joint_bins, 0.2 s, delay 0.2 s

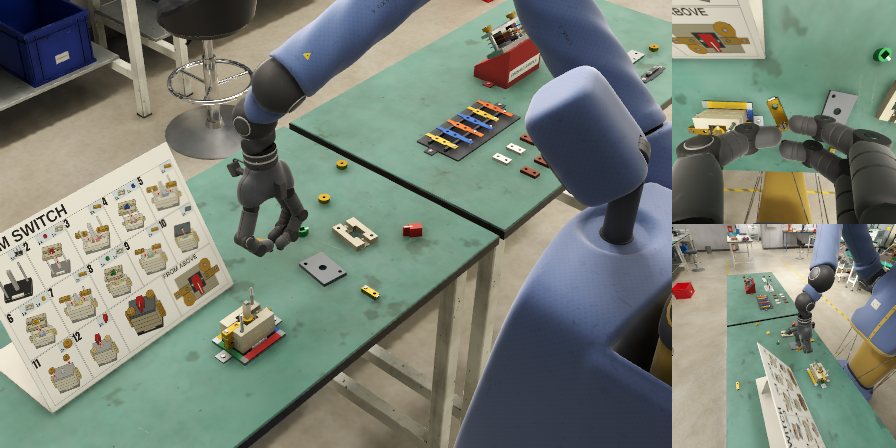R joints 137 3 -133 107 -38 41 -80, 659 84 119, -11 -1 -99, 4 -100 0, 1, tips 0 -14 159, 15 14 161, -15 5 158. Torso joints 559. Base. Camera -404 939 1236, 57 -54 -62, -69 -72 0

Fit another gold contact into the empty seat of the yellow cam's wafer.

132 122 128 130 138 130 64 0 128 128 128 128 128 128 128 128 128 127 128 128 128
